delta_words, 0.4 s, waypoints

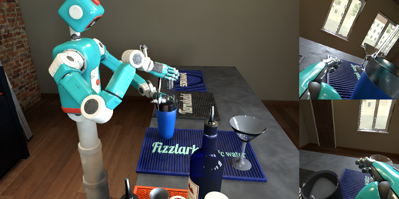R 49 272 825, 22 63 74, 96 0 -28, 63, tips 10 -21 73, 14 85 72, 3 86 72, -8 85 71, -20 81 57. L 55 451 941, 3 17 -98, -100 -1 -3, 63, tips 10 24 69, 14 -87 70, 3 -88 71, -8 -88 68, -21 -83 54. Camera 595, -1 42 91, 100 2 0

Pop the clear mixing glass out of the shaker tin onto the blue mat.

R right 12 down 26 away 31 tipaway 0t500501502i500494505m500492507r500493504l501496504 L right 5 down 8 near 51t500500500i500499500m500501500l500500500
